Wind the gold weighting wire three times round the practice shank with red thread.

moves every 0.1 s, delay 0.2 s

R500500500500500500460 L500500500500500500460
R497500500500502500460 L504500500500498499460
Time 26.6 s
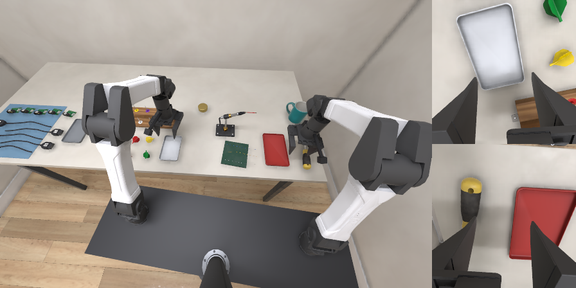C559 R588656329499600499401499516075 L440656354501600501401500516075

R492499501500506501462 L510499500500495498460
R486498502501511502500 L519498500500490497480
R479496504501516503500 L529498501500485495500
R475495504501519504500 L536497501500482494500
R473494504501521505500 L538496500499481494500
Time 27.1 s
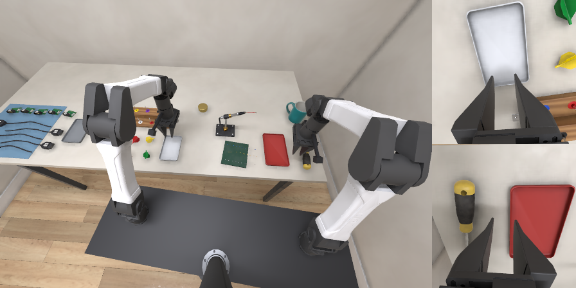C559 R585656330498600500403498525028 L444656354503600501400503507028

R474493504501521505500 L538497499498481494500
R475494504501521504500 L538498500498481494500
R476496505501521504500 L537499500497481493500
R476498505500521505500 L537499500497482493500
R476499504499520505500 L537500499496482494500
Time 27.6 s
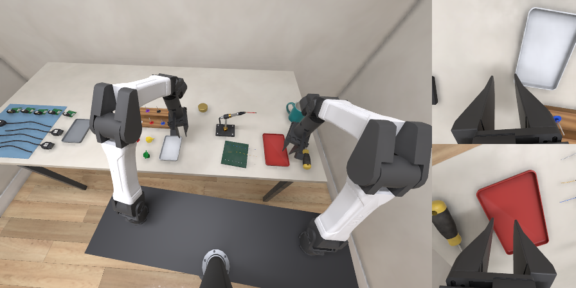C559 R573654332491600503418491556028 L462654353513599502404513476028

R476499504499520505500 L537501498496482494500
R476500504499520505500 L536502498495482494500
R476501505499521506500 L535503497494482493500
R477502505498520506500 L534505495493482494500
R478502504498520506500 L534505493492482494500
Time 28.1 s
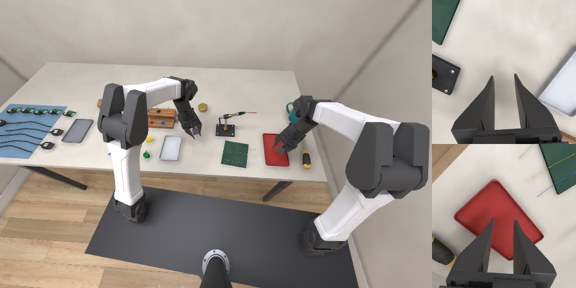C559 R562654334485599505442487580028 L479654352523597501417520448028

R478503504497520506500 L534506492492482495500
R479504504497520506500 L533507492491483495500
R480504505497520506500 L531509492491483495500
R481505504496520506500 L531510492490483495500
R481507503495520506500 L530511491490483495500
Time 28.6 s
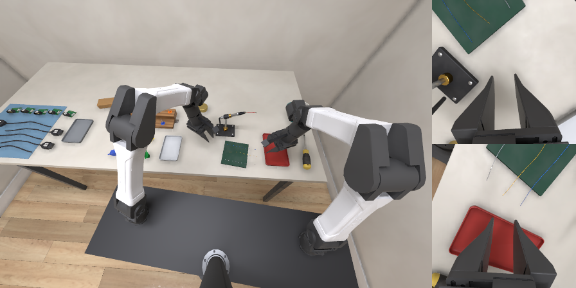C559 R552656336477597506472487595028 L495656350532595497438519424028

R482508503495520506500 L530511491489484496500
R482509503495520506500 L529512490488484496500
R482511503494519506500 L528513490488484496500
R485510502495516505500 L523512490490486497500
R488509501496513504500 L518509492492490498500
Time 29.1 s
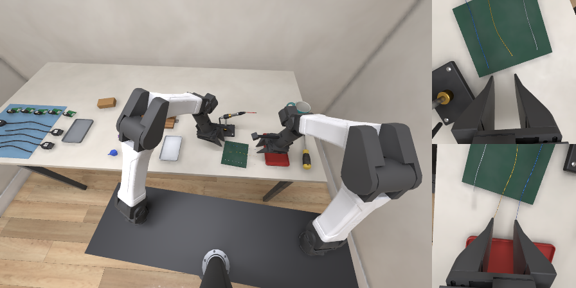C559 R544660337470595507506494600028 L509660346540591492462508408028

R493507499497508503500 L511506495494494499500
hold
hold
hold
R499509498499501500500 L504502496
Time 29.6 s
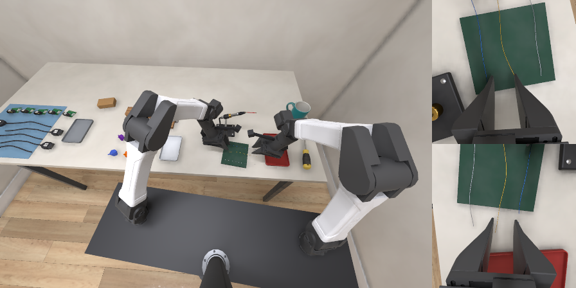C559 R540662338467594508521499598028 L514663344544589488474500403028

R500516497 L507504493
R501521495499502501500 L509505490
R501521494 L507506490
R500518496500501500500 L504509493
R500515498500501500500 L502511497
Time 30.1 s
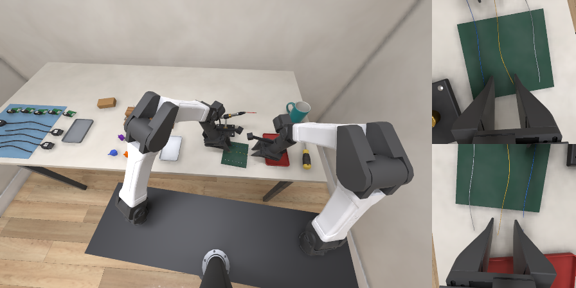C559 R541668337467594508523500597028 L517663342544589488474500403028

R502512500 L501511499
R501511499 L500512499
R500510499 L499512499
R500511499 L500511497
L500510497
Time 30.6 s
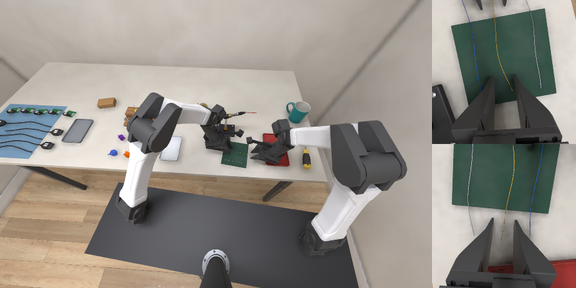C559 R541672337467594508523499597028 L517667341544589488474500403028

hold
hold
R501509499499500499472 L500507497
R501507499 L499506498
R502507500 L499506498
hold
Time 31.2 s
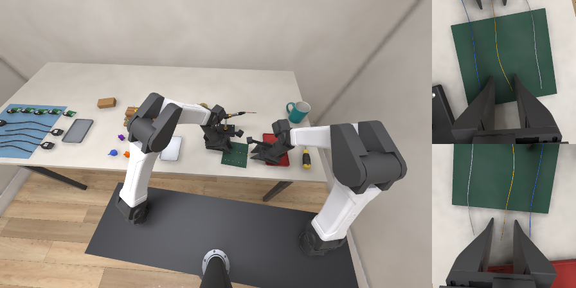C559 R540672336466594508523500597026 L518667341545589488474500403028

L499506498
R501505500
R500495500
R499487499
R501486500
hold
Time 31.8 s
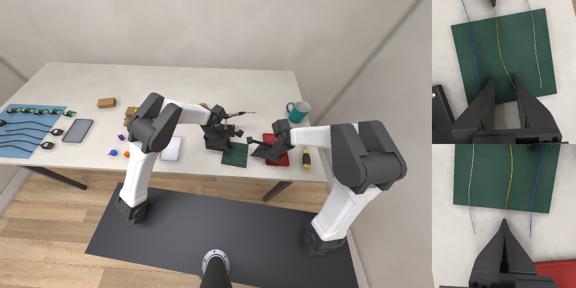C559 R541672336466594507523501597000 L518667341545589488474500403028

hold
hold
R500494508
R501493512
R500494511
hold
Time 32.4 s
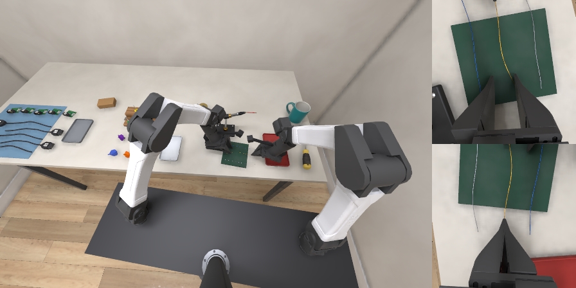C559 R541669336467594507523501597000 L518667341545589488474500403028

hold
R501503499
L499504498
L499497499
L500491500
L501490499
hold
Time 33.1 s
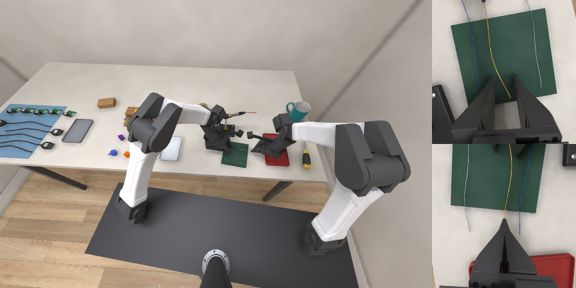C559 R541667339466594508523500597000 L517667341545589488474500403028

hold
hold
L502494502502500499472
hold
hold
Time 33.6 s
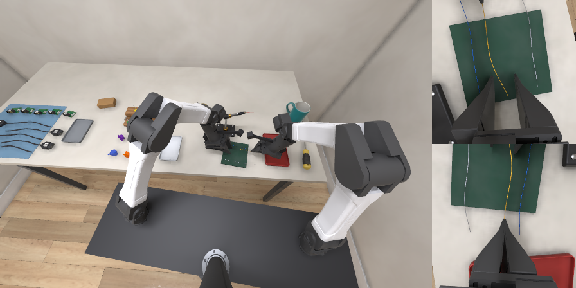C559 R541667339466594508523500597000 L517666340543589487474498403028

hold
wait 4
R501500500500500500500 L500495501503501500500
R500496501501500500500 L500493502506503499500
R500491502503499501500 L500487503509505499500
R503486505506498501500 L501480504513508498500
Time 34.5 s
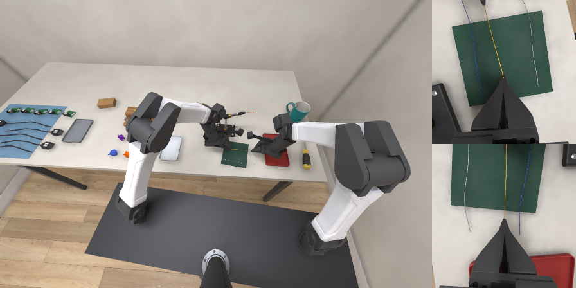C559 R541667339466594509523500597000 L517664341544589488474500403000

R503483506508497502500 L502474506516510498500
R503484507508497502500 L503473507517511498500
R503487507508498502500 L503474508518511498500
R503490508508498501500 L504474510518511497500
R503492509508498502500 L505473512518511497500
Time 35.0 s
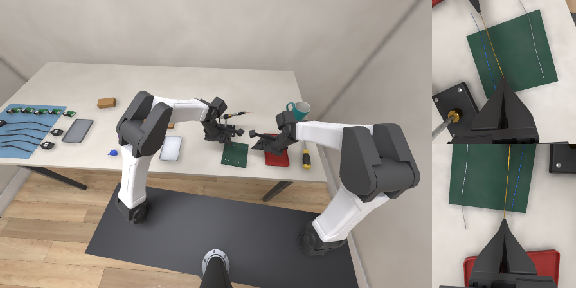C559 R541661341463592515520492598000 L518656343546589500462519409000

R503493510508497502500 L507474512518511497500
R503494510508498502500 L508475513518510497500
R502495510508498501500 L508476513518510497500
R501497511507498501500 L509476514518511497500
R500497512508497502500 L509477514518511497500
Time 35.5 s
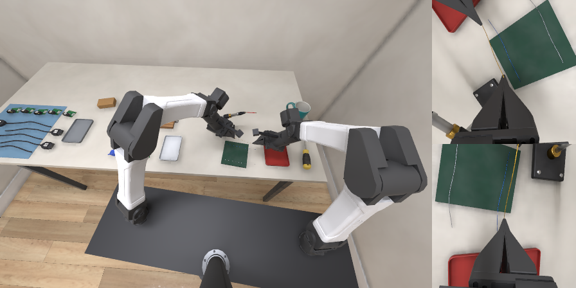C559 R542658346460588525517480597000 L520646347551585515449544426000

R499498513508497502500 L510478515518511497500
R498499515508497502500 L511479515518511497500
R497500516507497502500 L513479516519511496500
R498500517507497503500 L514481516519511496500
R500500518508497503500 L515484516518511497500
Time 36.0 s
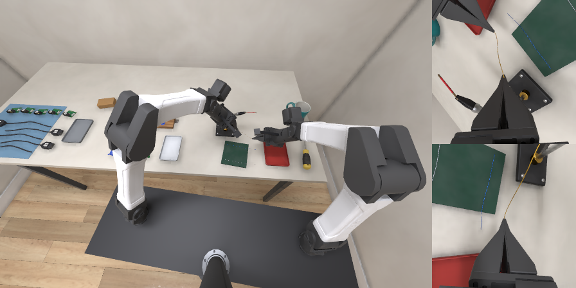C559 R541656351457583534513469594000 L524637354557577528440563450000

R500499519508498502500 L516487517517511497500
R501500519508498502500 L516489518517511497500
R502500519507497502500 L518491516517511498500
R503500520508497502500 L519493516517511498500
R503500520508497502500 L517493518517511497500
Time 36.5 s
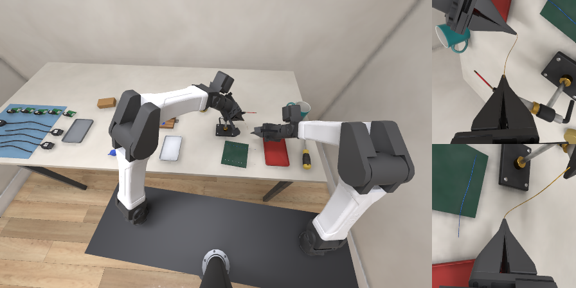C559 R541656359452577542511458590000 L530630362567564538438576481000

R503500518507498502500 L517494516515510497500
R503499515506498502500 L514496511511508498500
R502499510 L509497509507505499500
R501500506
L502500502502501500500
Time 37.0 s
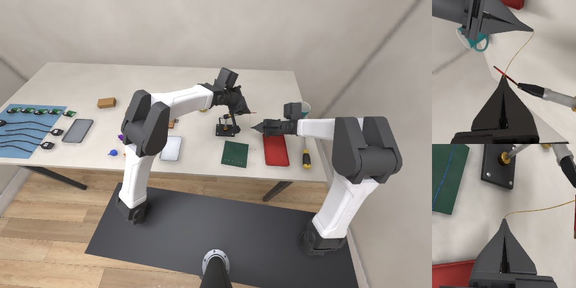C559 R542656367448571548509449585000 L537627369575552541440580510000

hold
hold
R502499510 L498498501
R503499519 L495494500
R504498530 L494491499500501500500
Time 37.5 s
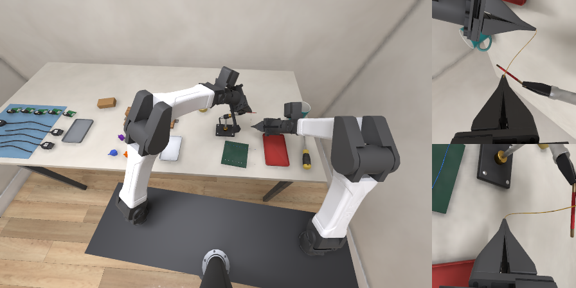C559 R542656368448570548509448585000 L538626370576550542440579514000

R504496535 L492490499
R505491538 L494490500
R505486537
R506479532
R506474525
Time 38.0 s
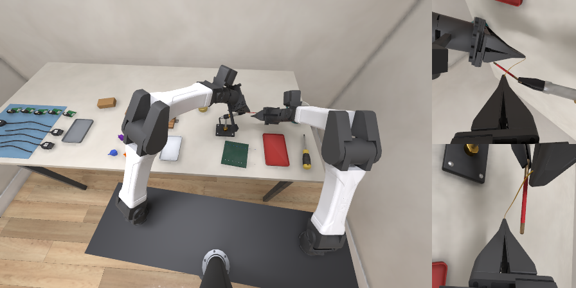C559 R543651384446568549509446584000 L536626370575552541439578513000

R508469517
R509466510500502498500
R508463503
R506460495
R504456486
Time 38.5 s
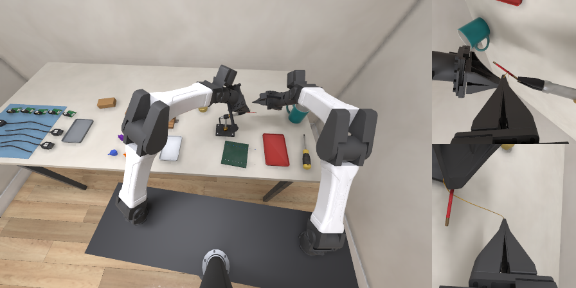C559 R543636391445569547508449586000 L536626370575552541439578513000

R502457477
R501466470
R501476466
R500485464
R498492462
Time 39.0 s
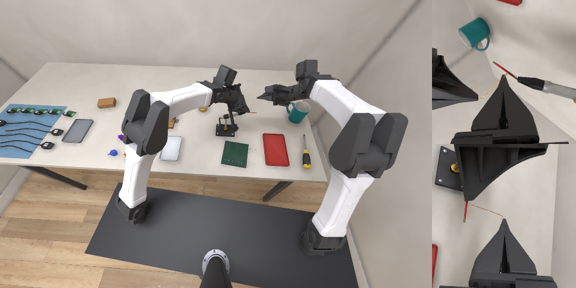C559 R543622380447570547508448585000 L536626370575552541439578513000

R497500462
R496506463
R496513467
R495518472
R495524478
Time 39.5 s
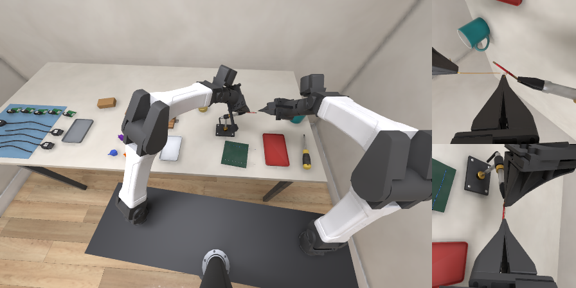C559 R543625363448571548508449585000 L536626370575552541439578513000

R495529484
R496534490
R497537496
R498541504
R498541511
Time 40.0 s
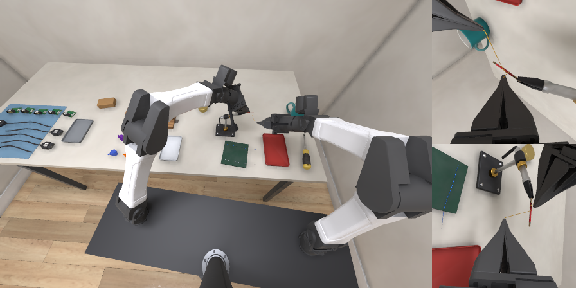C559 R542638358449568552509444583000 L536626370575552541439578513000

R499533513
R500524511
R500517505
hold
hold
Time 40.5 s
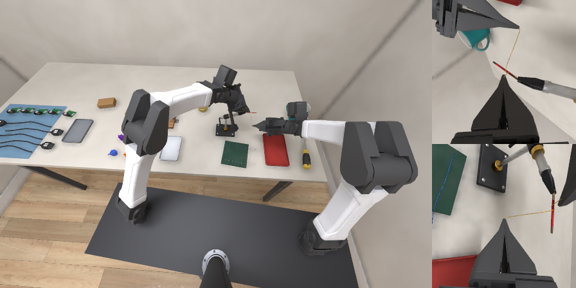C559 R542649365447568551509445583000 L536626370575552541439578513000

R502509495
R501510496
R501514504
R502517514
R503515527
R504509536
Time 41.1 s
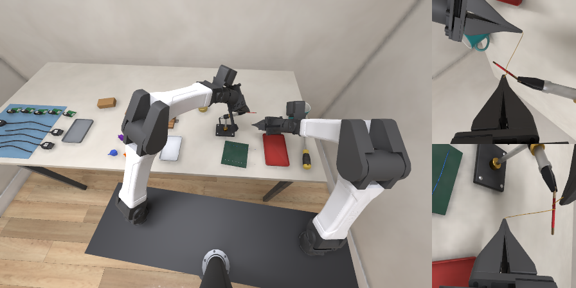C559 R542651368447568551509445583000 L536626370575552541439578513000

R506499539
R508490537
R509481531
R509474525
R509468517
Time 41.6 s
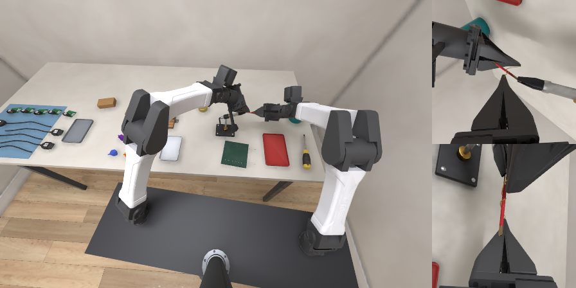C559 R542646385445567549508445583000 L536626370575552541439578513000

R509463509
R508462499
R507461489
R505459478
R503464468
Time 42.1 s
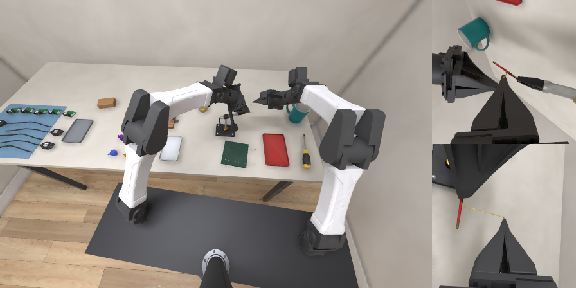C559 R543632387446570546508450586000 L536626370575552541439578513000

R501475462
R500486460
R498498462
R496506465
R495514470
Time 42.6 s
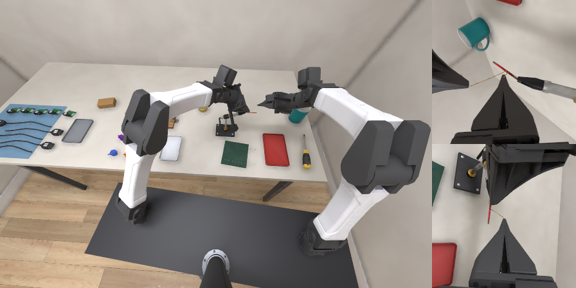C559 R543624370448571547508450586000 L536626370575552541439578513000

R496521476
R496528482
R497533488
R497537496
R497540504
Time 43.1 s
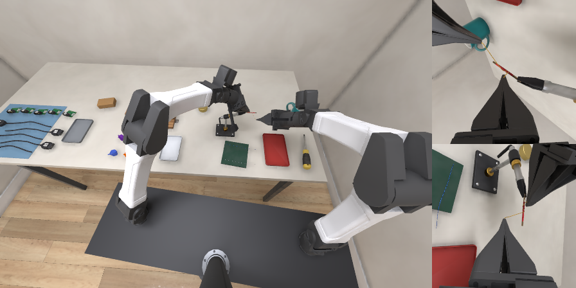C559 R542635361449569551509445583000 L536626370575552541439578513000

R498540515
R499534523
R501525529
R503516532
R504506533
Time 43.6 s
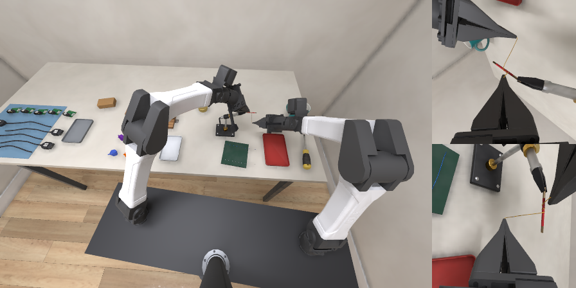C559 R542648369447568551509445583000 L536626370575552541439578513000

R505498532
R507490528
R508484523
R508478517
R508472511
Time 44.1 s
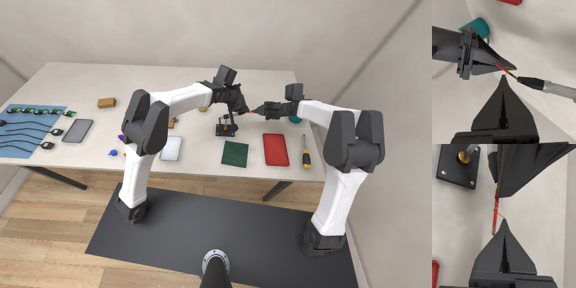C559 R542643384445568549508446584000 L536626370575552541439578513000

R507468504
R506467496
R505466487
R503467479
R501476472
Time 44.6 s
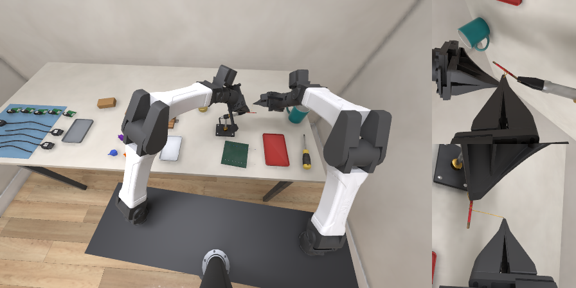C559 R542632384446570547508449586000 L536626370575552541439578513000

R501486467
R500495467
R498502470
R497509474
R496515477
